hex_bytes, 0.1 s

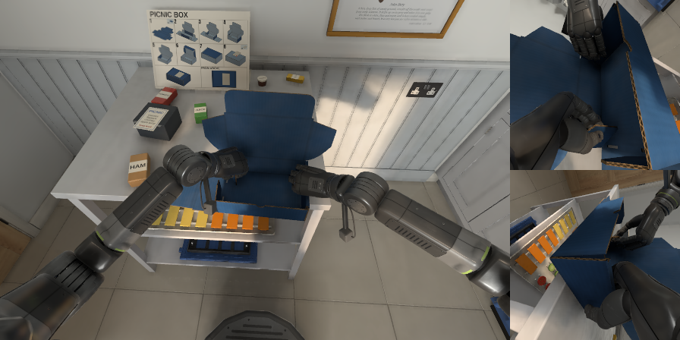R 147 579 416, 10 74 66, -99 0 16, 15, tips 15 32 124, 21 62 126, 4 62 125, -12 63 121, -28 64 109. L -61 566 443, -8 89 44, -93 9 -35, 0, tips 14 -39 124, 22 -52 125, 5 -52 126, -12 -53 122, -29 -45 107. Base. Head 3 51. Camera 1474, 0 78 63, 100 0 0

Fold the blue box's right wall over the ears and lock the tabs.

7F380980D8007407FAD62800800800800800800800800800800800800800800800800800800800800800FFF800800800800800800800800800800800800800800800800800800800800
